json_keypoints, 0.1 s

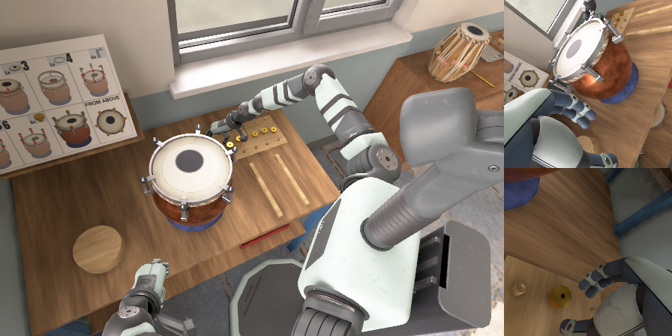R 570 -345 57, 0 0 -100, 92 39 0, 38, tips 13 14 105, 20 64 105, 5 64 105, -8 34 56. L 397 241 322, -3 -1 -100, -51 86 0, 43, tips 13 -12 105, 20 -67 105, 5 -67 105, -8 -34 55. Base. Camera 246 316 1012, 13 -54 -83, -90 -42 13
{"right": {"points": [570.4, -345.7, 177.1, 544.0, -356.5, 57.0, 597.0, -334.2, 57.2], "thumb": [12.5, 14.2, 104.6], "index": [19.6, 64.2, 105.2], "middle": [5.3, 64.3, 105.0], "ring": [-8.1, 33.8, 55.6]}, "left": {"points": [400.2, 242.8, 442.3, 380.9, 268.5, 322.4, 412.9, 214.0, 322.3], "thumb": [12.9, -11.6, 104.7], "index": [19.8, -67.4, 105.1], "middle": [5.0, -67.4, 105.1], "ring": [-8.3, -33.5, 55.1]}, "base": [0.0, 0.0, 0.000]}

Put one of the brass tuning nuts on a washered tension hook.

{"right": {"points": [571.3, -342.1, 173.4, 545.3, -354.6, 53.4, 597.2, -328.7, 53.4], "thumb": [12.6, 13.8, 104.8], "index": [19.6, 65.1, 105.5], "middle": [5.3, 64.4, 105.0], "ring": [-9.0, 34.0, 55.4]}, "left": {"points": [400.5, 243.0, 442.2, 381.2, 268.5, 322.3, 413.2, 214.1, 322.2], "thumb": [12.8, -11.8, 104.6], "index": [19.8, -67.6, 105.1], "middle": [4.9, -68.0, 105.2], "ring": [-8.3, -33.5, 55.2]}}
